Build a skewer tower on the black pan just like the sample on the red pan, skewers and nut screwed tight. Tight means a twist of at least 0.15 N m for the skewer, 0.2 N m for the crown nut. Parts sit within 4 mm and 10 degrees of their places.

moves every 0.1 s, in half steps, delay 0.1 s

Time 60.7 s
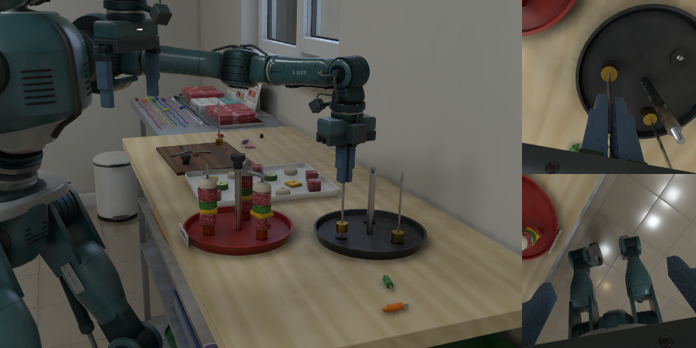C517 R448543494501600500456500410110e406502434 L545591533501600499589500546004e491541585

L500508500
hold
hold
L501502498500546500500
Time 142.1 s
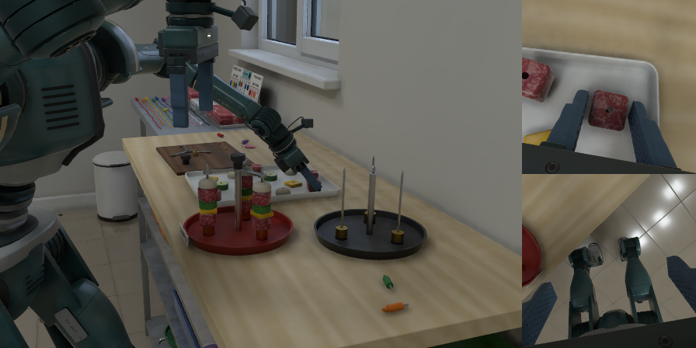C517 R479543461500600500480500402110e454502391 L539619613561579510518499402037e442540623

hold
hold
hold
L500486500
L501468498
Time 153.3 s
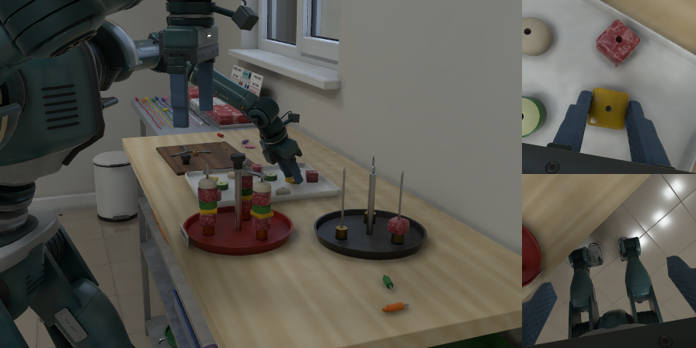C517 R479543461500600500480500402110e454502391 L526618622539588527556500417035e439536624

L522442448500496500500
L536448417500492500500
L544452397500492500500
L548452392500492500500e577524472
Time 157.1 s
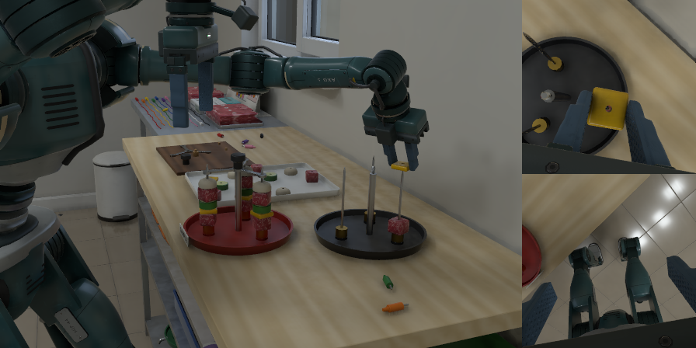C517 R479543461501600500480500402110e454502391 L574581529531588535576500435035e497540555

L500538500
L500554500
L500566500
L500570500
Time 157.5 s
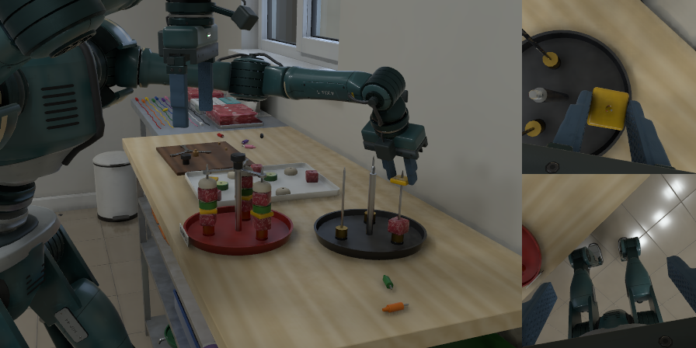C517 R479543461501600500480500402110e454502391 L574590529531588535576500435035e497544555

L499568497
L499560497
L500544500
L500526500
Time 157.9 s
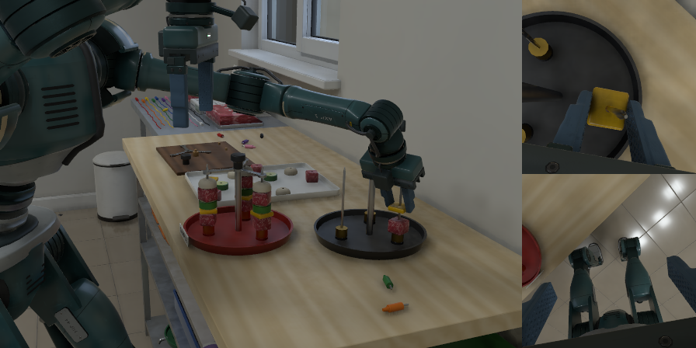C517 R479543461500600500480500402110e454502391 L574604529530588536576500435035e496550553

L500512500
hold
hold
L500500500500500500511
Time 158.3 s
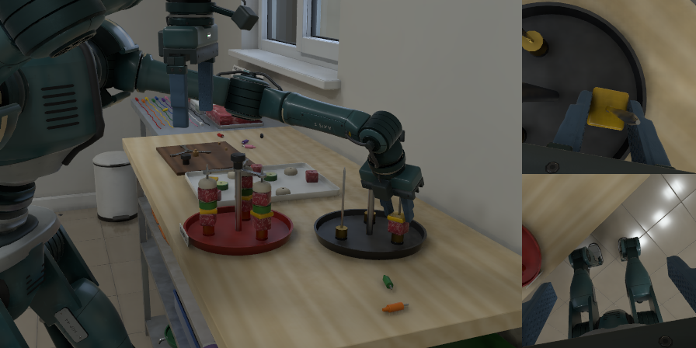C517 R479543461501600500481500402110e454502391 L574608529531588536576500435035e495552552

hold
hold
hold
L500496500
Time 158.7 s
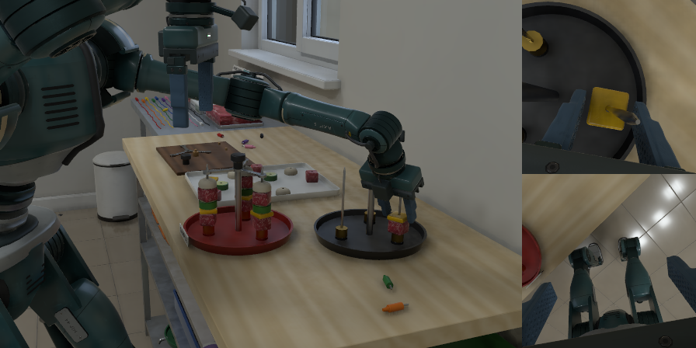C517 R479543461500600500481500402110e454502391 L574608529531588536576500435046e495552552

L498484499
L497466497
L493440491
L490416487
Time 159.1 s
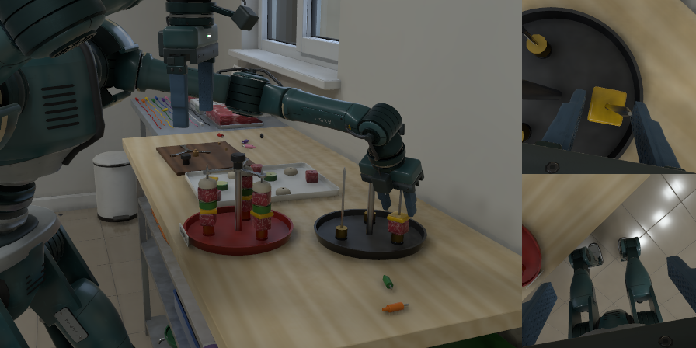C517 R479543461500600500480500402110e454502391 L573603528531588536576500435046e496550553

L486402486
L481404495499500502504
L460430525
L438460562
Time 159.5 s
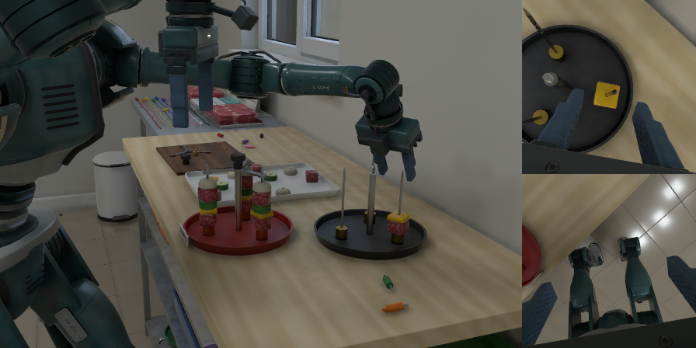C517 R479543460500600500480500402110e454502391 L569583527531588535576499435050e497542556

L424492586
L420514596
L420526596501500503500
L421530594
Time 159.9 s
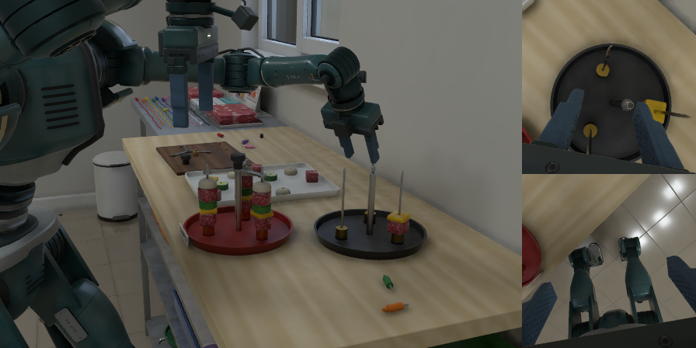C517 R479543461500600500481501402110e454502391 L553581545531588535576499435050e490543580

L419534593
L418536595
L418536595
L421534594
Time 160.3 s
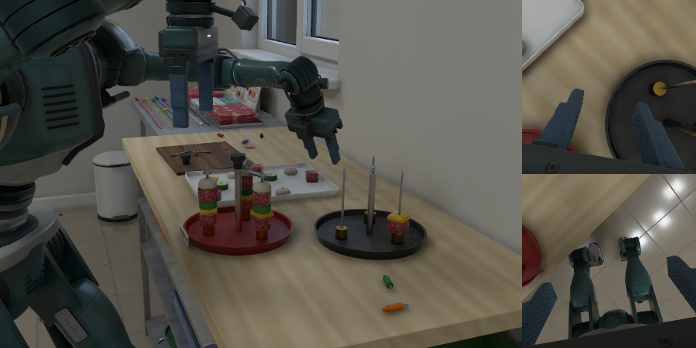C517 R479543461500600500480501402110e454502391 L536588565531588536576500435050e475545602

L422534592
L422534592
L421534594500502500500
L422534592
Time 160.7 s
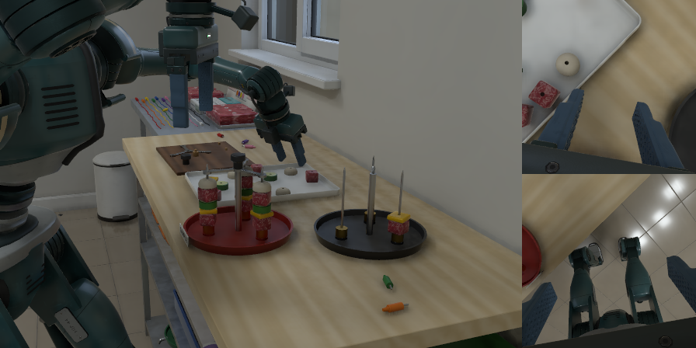C517 R479543461500600500480501402110e454502391 L520595585531588536576500435050e454541618

L424536586
L430538580499500502500
L438540572
L446540563e440468505
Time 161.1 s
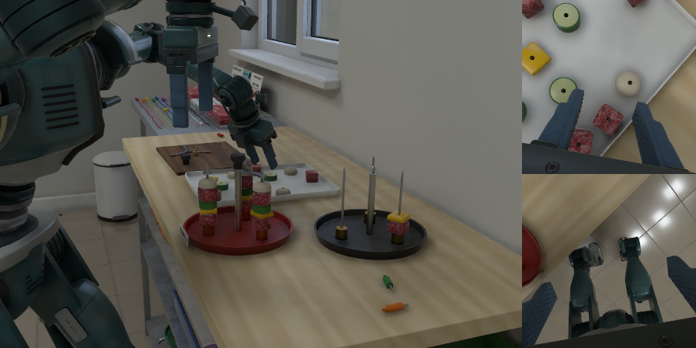C517 R479543461500600500480501402110e454502391 L504603603531588535575500434050e431531625

L461534545e463482501
L478526528e483490500
L489516513e494496500
Le498502499
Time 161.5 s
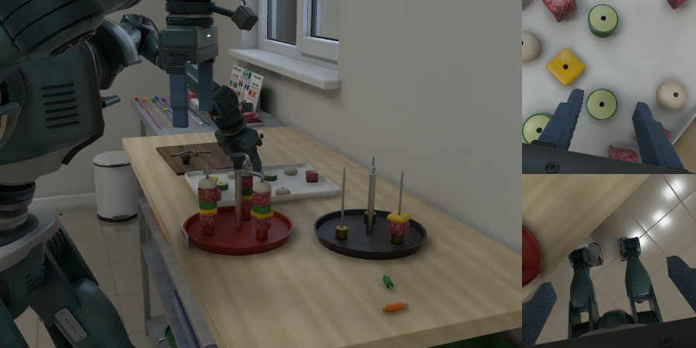C517 R479543461500600500480500402110e454502391 L497610612531588535575500434050e422526625

hold
hold
hold
hold
L501512503
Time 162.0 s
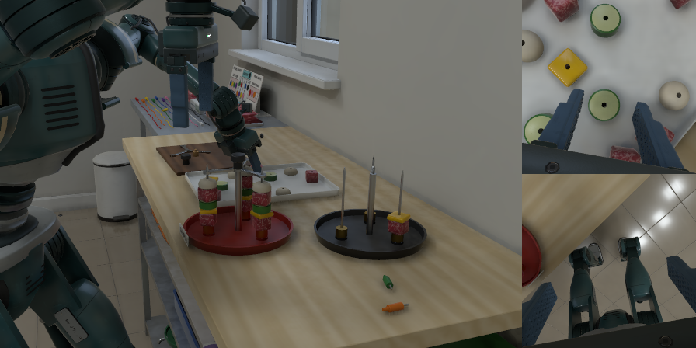C517 R479543461501600500480500402110e454502392 L497610612531588535575500434050e422526625

L502526505
L501540503
L499544502
L500536500
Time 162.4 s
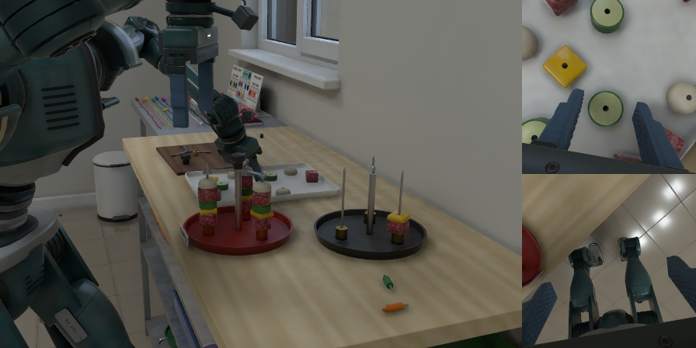C517 R479543461501600500481500402110e454502392 L497618612531588535575500434050e426528625

L500524500
L500512500
L500504500
hold
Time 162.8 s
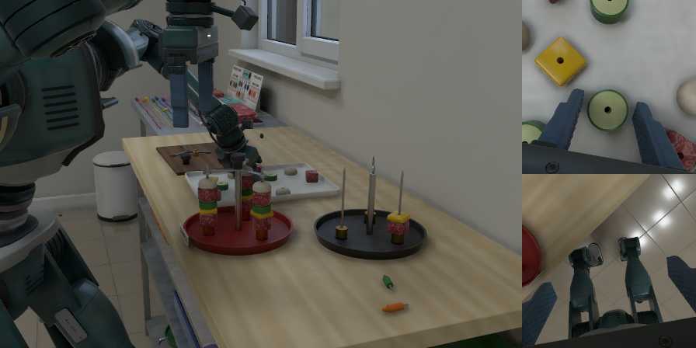C517 R479543461501600500481500402110e454502392 L497621613531588535575500434050e428529625

L500500500500500500484
hold
hold
hold
hold
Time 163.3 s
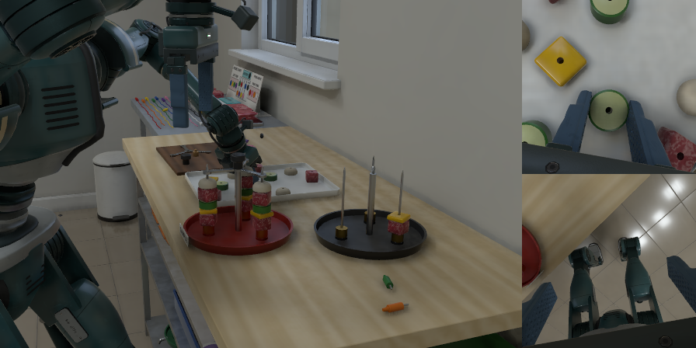C517 R479543461500600500480500402110e454502392 L497621613531588535575500434035e428529625

hold
L500482500
L501464498
L505446491
L516438480
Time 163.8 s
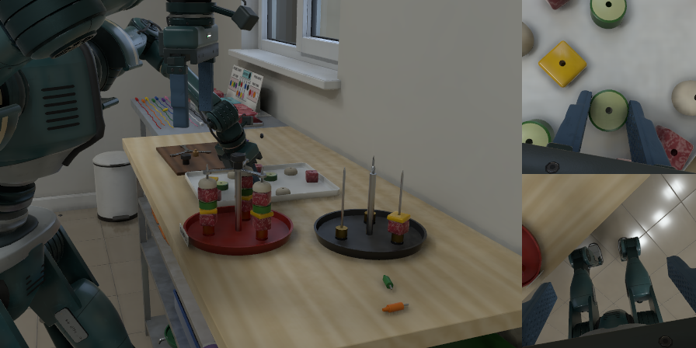C517 R479543461500600500480500402110e454502392 L497617612531588535575500434035e426528625

L538442452
L561452425
L575456407
L579456402
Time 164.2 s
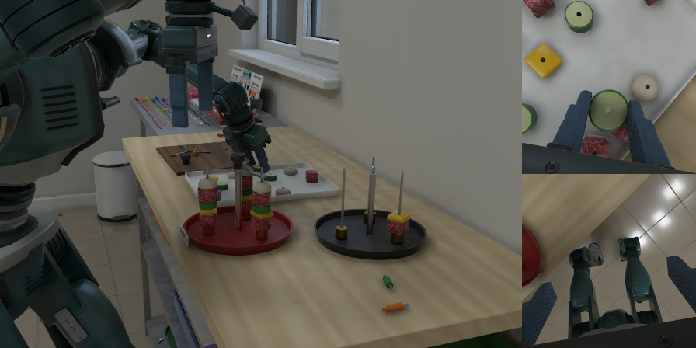C517 R479543461501600500480500402110e454502392 L504605603531588535575500434035e430531625

L577454401
L577454401e613540451
L578454399e613526441
L579454400501498498500
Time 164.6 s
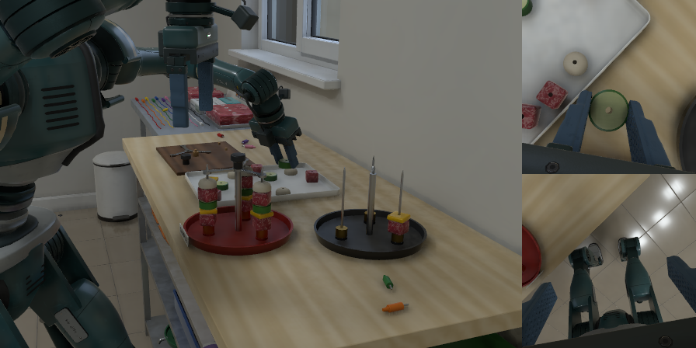C517 R479543461501600500481500402110e454502392 L521595581530589535575500434035e454542618

L579456402
L579458400
L578462397
L579466395
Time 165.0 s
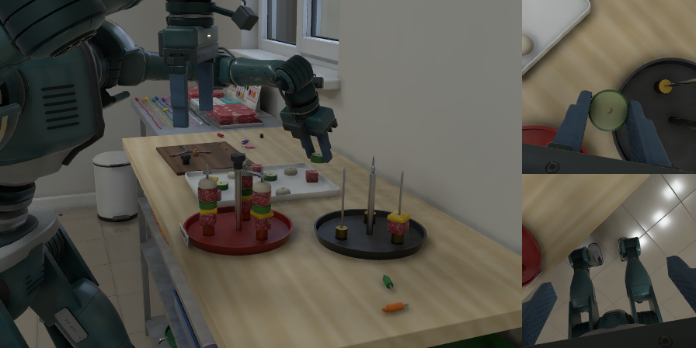C517 R479543461501600500480500402110e454502392 L538586560530588535576500435035e476545600

L581472396
L583480397
L579488402
L571496410499500497500
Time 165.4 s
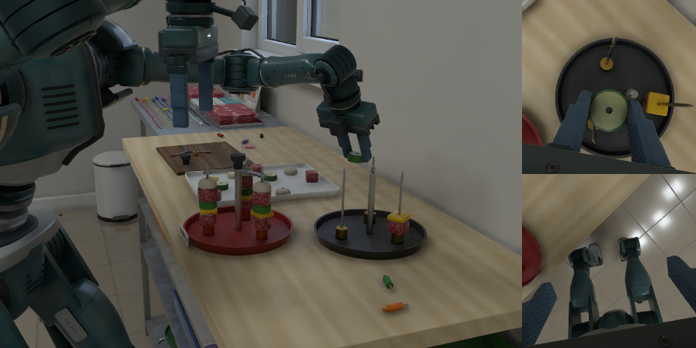C517 R479543461501600500480500402110e454502392 L555579537530589535576501435035e492543576

L554500433
L536502458
L518504481
hold
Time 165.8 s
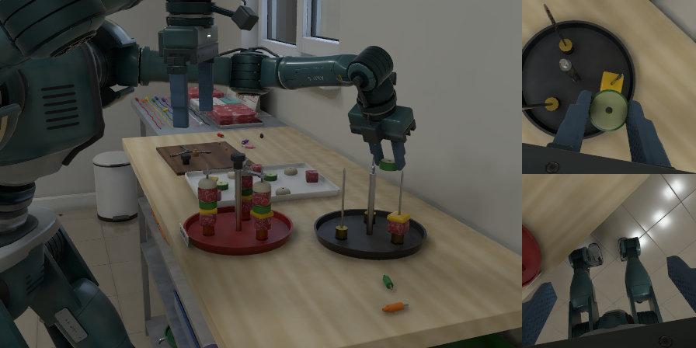C517 R479543460501600500480500402110e454502392 L567579522530589535576500435035e497540554

hold
hold
L511500511
L520500521
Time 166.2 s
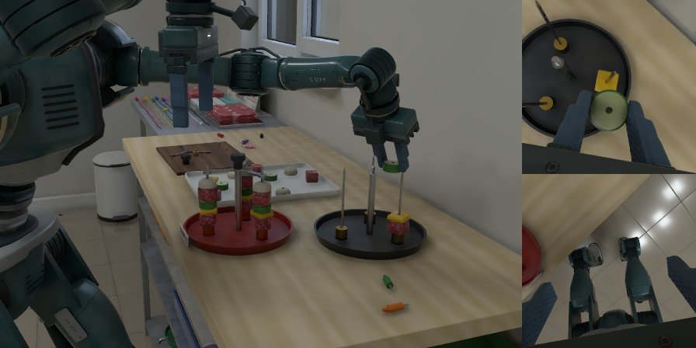C517 R479543461501600500481500402110e454502391 L567579522531589535576500435035e497540555

L529500530
L529502535501500498500
L522508526
L514516514
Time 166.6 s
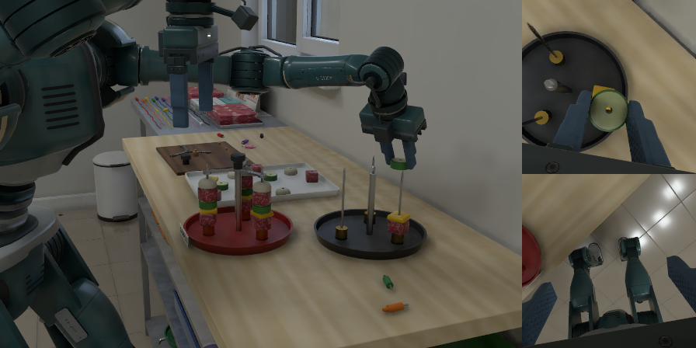C517 R479543461500600500480500402110e454502391 L572579527531588535576499435035e497539555

L507520505
L502524501
L500534500
L500546500
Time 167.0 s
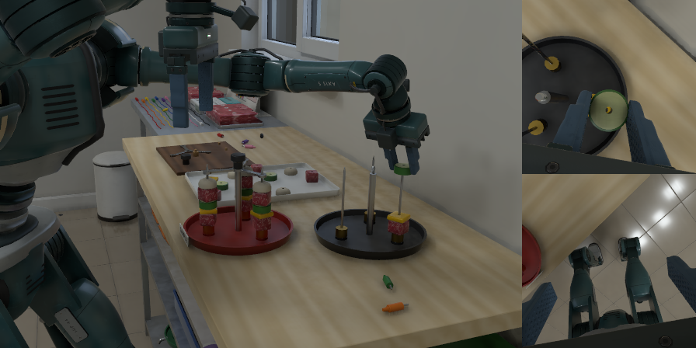C517 R479543461500600500480500402110e454502391 L574583529531588535576499435035e497541555

L500558500
L500564500
L500566500
L501558498
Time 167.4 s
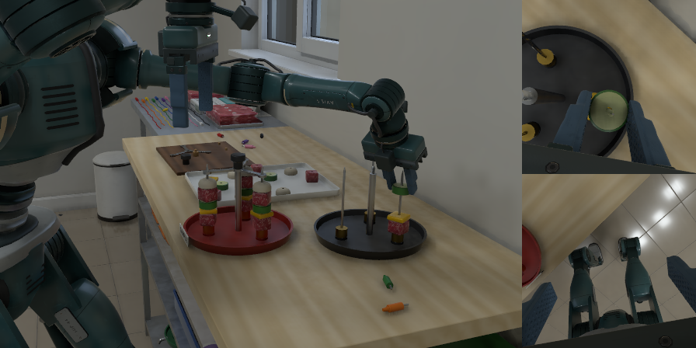C517 R479543461501600500480500402110e454502391 L574595529531588535576499435034e496546554

L501542498
L500526500
L500510500
hold
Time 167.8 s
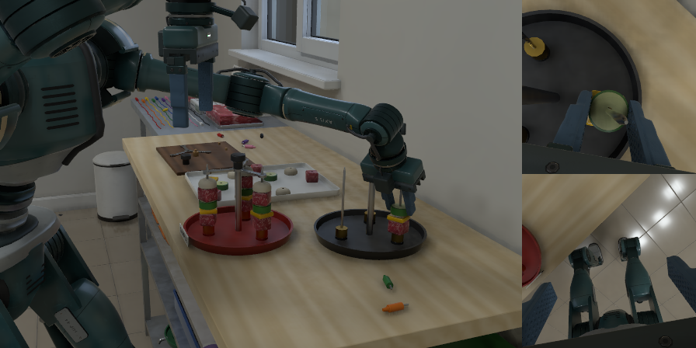C517 R479543461501600500480500402110e454502391 L574605529531588535576499435034e496551553

hold
hold
L500500500
hold
hold
L501500498500500500513
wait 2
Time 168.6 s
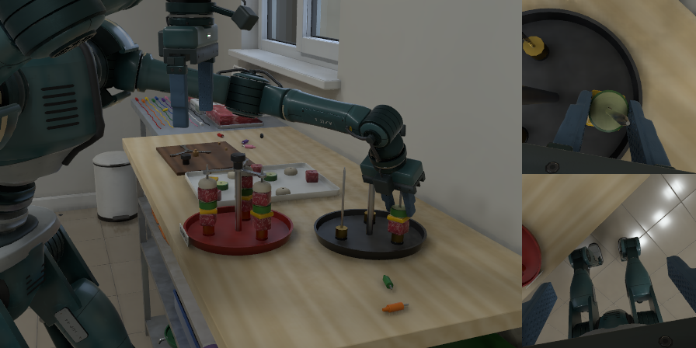C517 R479543461500600500481500402110e454502391 L574605529531588535576499435037e496551552

hold
L498492499
L497478497
L496454494
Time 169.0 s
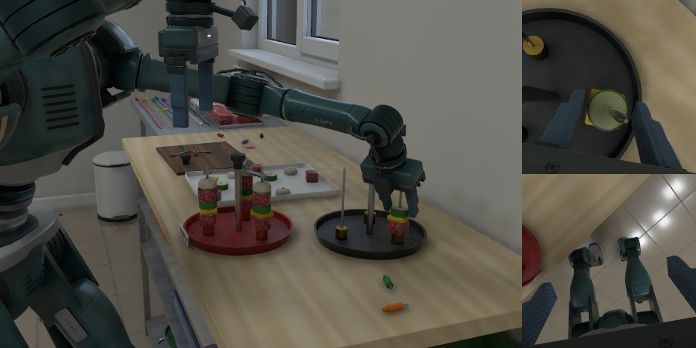C517 R479543461500600500480500402110e454502391 L574604529531588535576499435047e496551553

L491426490
L487408491
L483404494500502500500
L478420524499508502496
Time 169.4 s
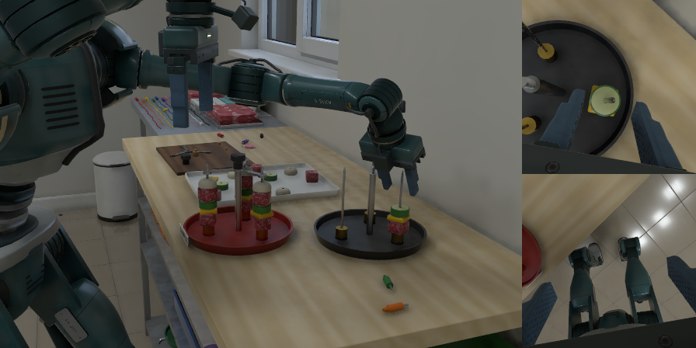C517 R479543461500600500480500402110e454502391 L572590527532588535576499435047e497544555

L471450570501516503500
L465476607501522503500
L465490617501526503500
L465500617499526502500
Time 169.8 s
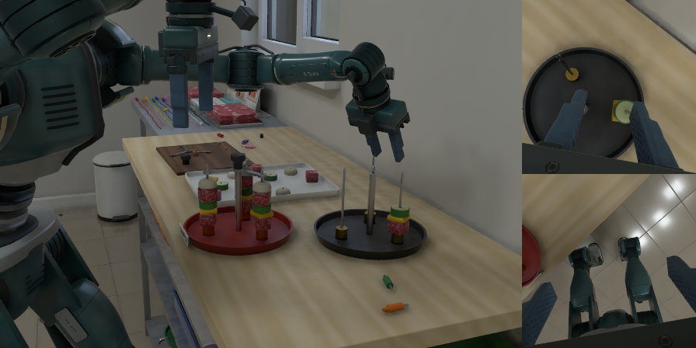C517 R479543461500600500480501402110e454502391 L566578539535588532569500427043e493540573

L465510617499526502500
L466520616499526502500
L465528613502524501500
L465534613500524500500
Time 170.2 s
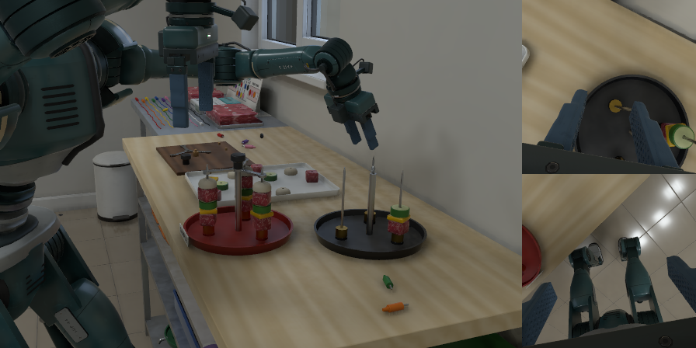C517 R479543461500600500480501402110e454502391 L559579564540588525553500415043e479541598

L466538611499526502500
L466542609499526502500
L467544607500524500500
L466546609500524500500
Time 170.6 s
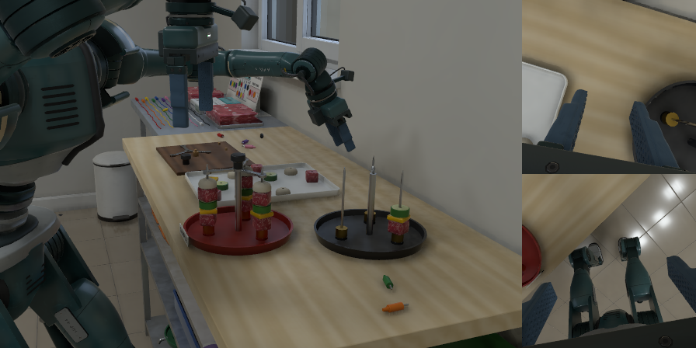C517 R479543461500600500480501402110e454502391 L552587588544588517536500407043e461541614

L465548607500524500500
L467548603500524500500
L468548599500524500500
L472548590500524500500
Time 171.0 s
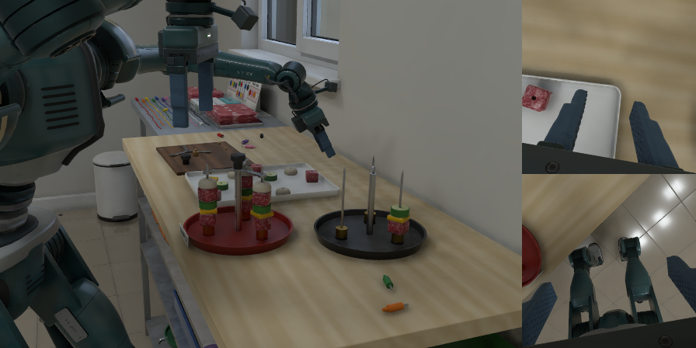C517 R479543461500600500480501402110e454502391 L545597611546588509519500402043e446538621

L475548581499522502500
L481544561499516502500
L487534540500512500500
L492522521
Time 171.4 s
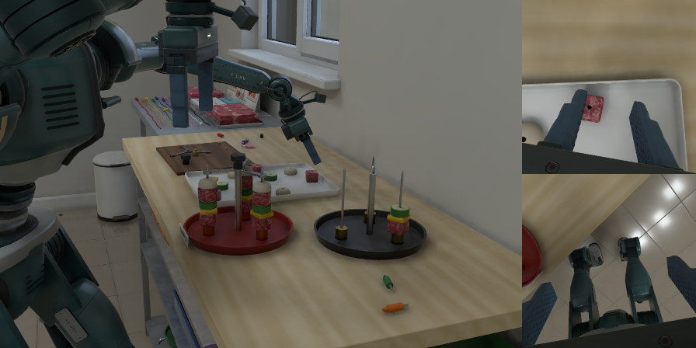C517 R479543461501600500480500402110e454502391 L540607628547588501504500400043e442537623

hold
L499502502
hold
hold
L500508500500496500500
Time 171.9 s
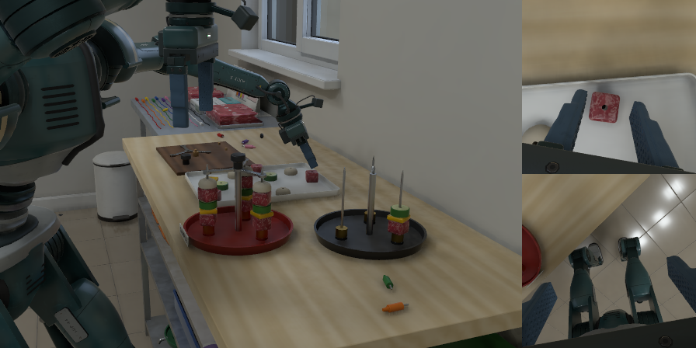C517 R479543461501600500480500402110e454502391 L539610631547588500501500400043e442538623

L500516500500492500500
L499532502500490500500
L501542503
L502538501500496500500
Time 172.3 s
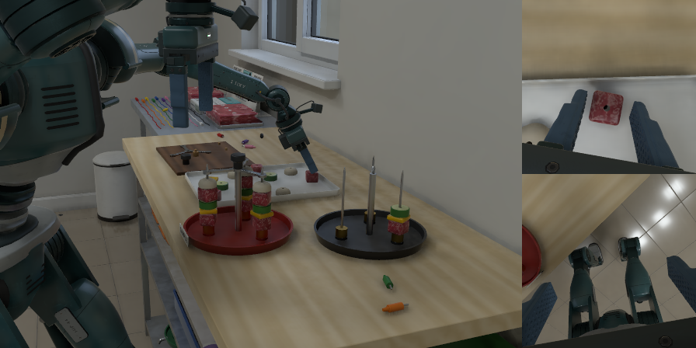C517 R479543461501600500481500402110e454502391 L539615632547588503506500400043e443539622

L500526500
L498512499
hold
L500500500
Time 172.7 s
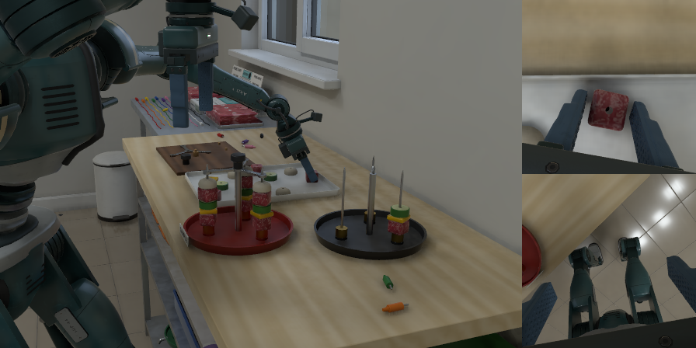C517 R479543461501600500481500402110e454502391 L539620632547588503508500400043e445541622

L500500500500500500484
hold
hold
hold
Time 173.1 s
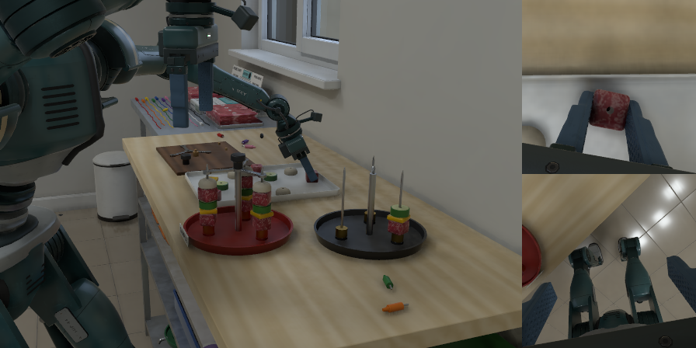C517 R479543461500600500481500402110e454502391 L539620632547588503508500400031e445541622

hold
hold
L500484500
L501466498
L503448493
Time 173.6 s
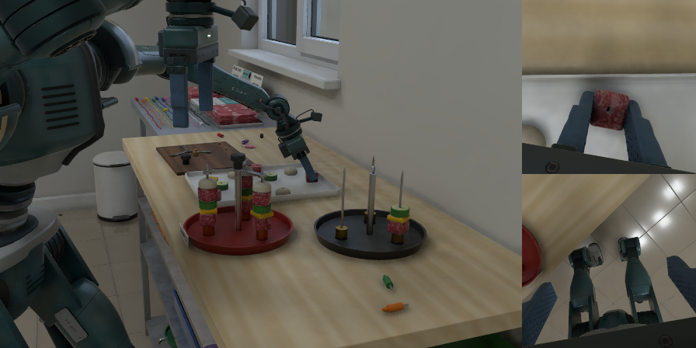C517 R479543461500600500480500402110e454502391 L539619632547588503508500400030e444540622

L505440481
L516440448500498500500
L522448414
L528452395500496500500
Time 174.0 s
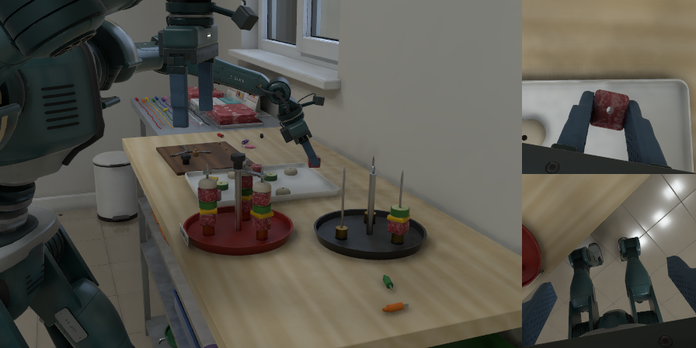C517 R479543461501600500480500402110e454502391 L540607626547588504508500400030e442537623

L531454387500494500500
L532452384e547508484
L530452383500496500500
L530452383501496498500
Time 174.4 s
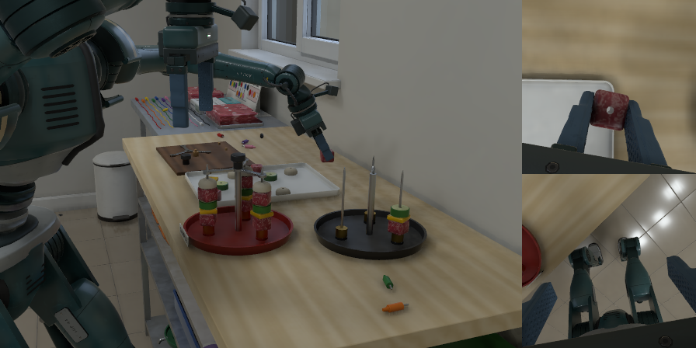C517 R479543461500600500480500402110e454502392 L546597602546588505511500401030e449539620

L528456382500496500500
L530456383500496500500
L530456383500496500500
L531462381500496500500
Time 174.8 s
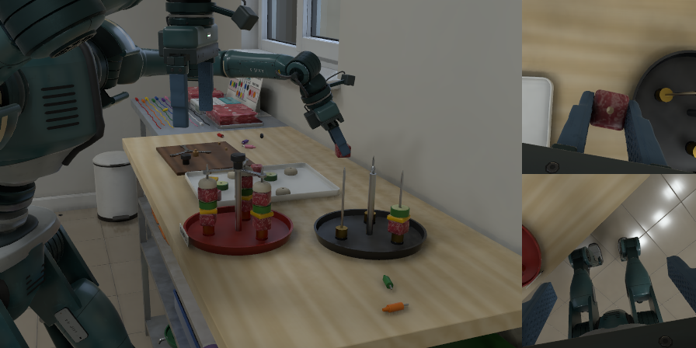C517 R479543461501600500480500402110e454502392 L552586577547588507514500401030e463541613

L532466379500494500500e579494430
L532472379
L530478379498496499500
L528488384498496499500
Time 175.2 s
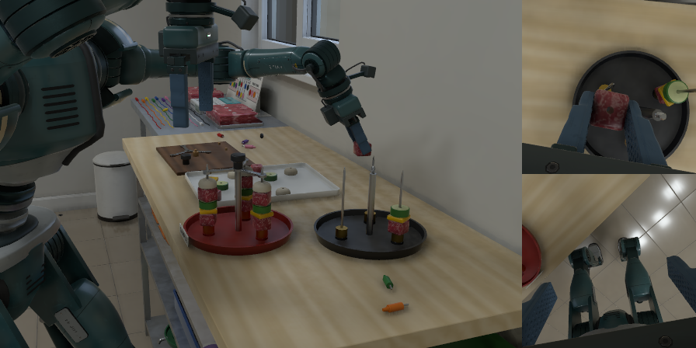C517 R479543461501600500480500402110e454502392 L559579551546588508518500402030e479541598

L528496395501496498500
L519502422
L512502451498498499500
L506500479
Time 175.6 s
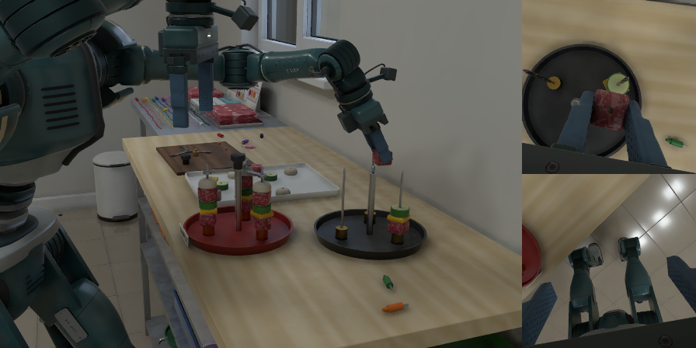C517 R479543460500600500480500402110e454502392 L565578528546588510521500402030e491541579

L503500493
hold
L500500500
L502500501
L514500503
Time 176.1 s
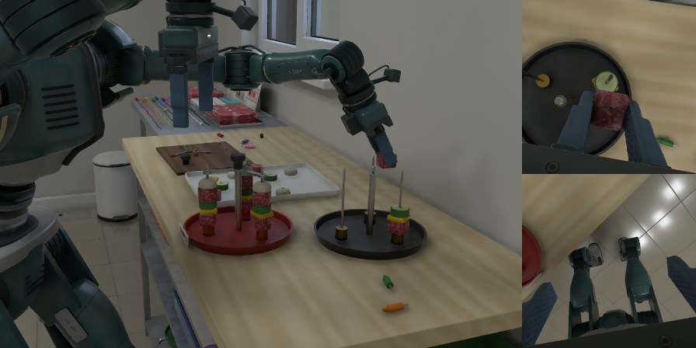C517 R479543461500600500481500402110e454502391 L565578526546588509521499402030e491541578

L528500506
L539500509502500501500
L542502508
L528510506
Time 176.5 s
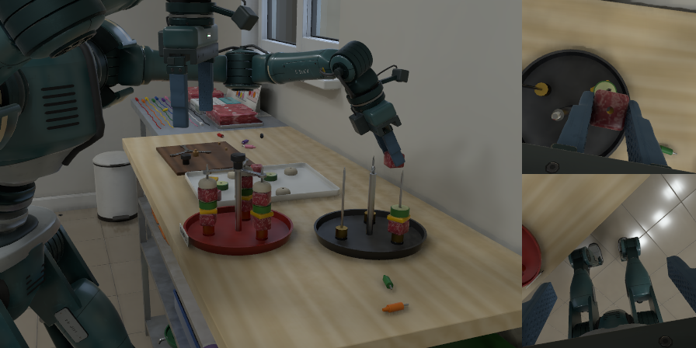C517 R479543461500600500480500402110e454502391 L570578528546588509521499402030e492541575

L512520502
L502524501
L500528500
L500542500
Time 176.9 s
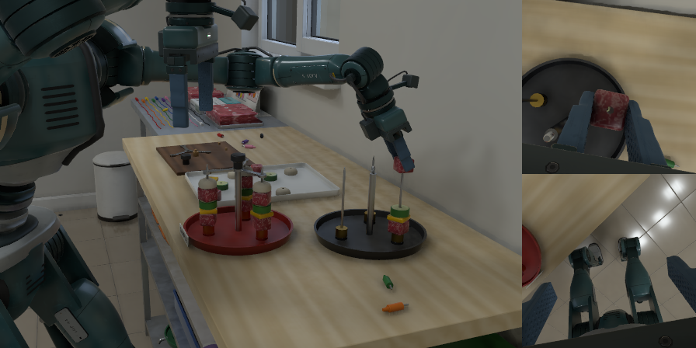C517 R479543461501600500480500402110e454502391 L574581528546588510521500402030e493542573

L498558499
L498566499
L500560500
L501544498
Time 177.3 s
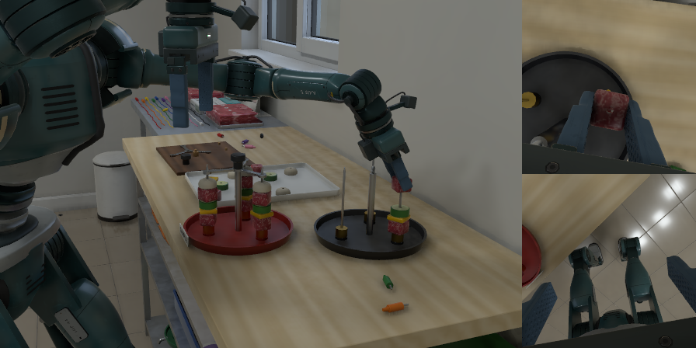C517 R479543461500600500480500402110e454502391 L574593528546588510521500402030e492547573

L500526500
L500512500
hold
hold
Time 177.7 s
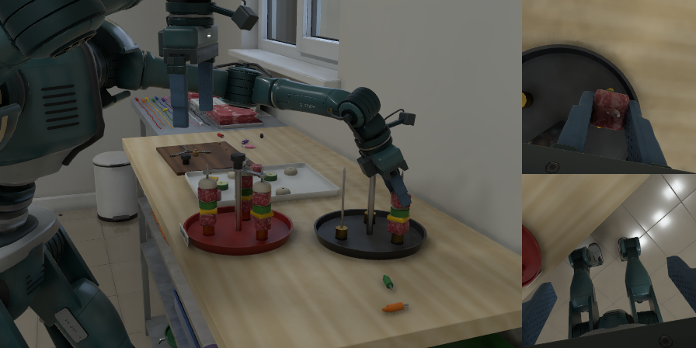C517 R479543461501600500480500402110e454502391 L574599528546588510521500402030e492550572

hold
L500500500500500500512
hold
hold
hold
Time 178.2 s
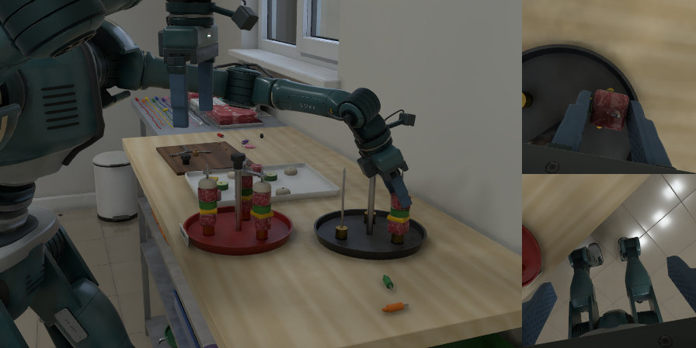C517 R479543461500600500480500402110e454502391 L574599528546588510521500402040e492550572

L498490499
L496476499
L490452498
L482426497
